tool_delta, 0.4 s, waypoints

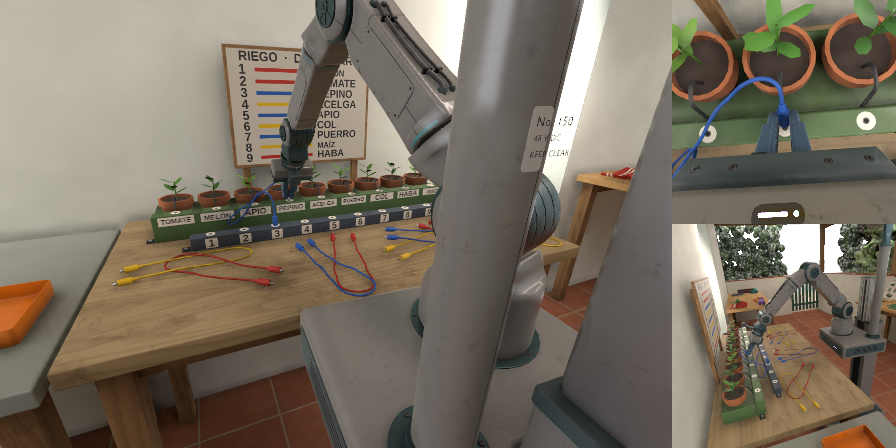R -142 272 949, -20 86 48, 93 0 38, 13. Base. Camera 367, 0 36 93, 100 -1 0

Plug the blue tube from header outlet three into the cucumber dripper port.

R493500512500499500487 B500500500
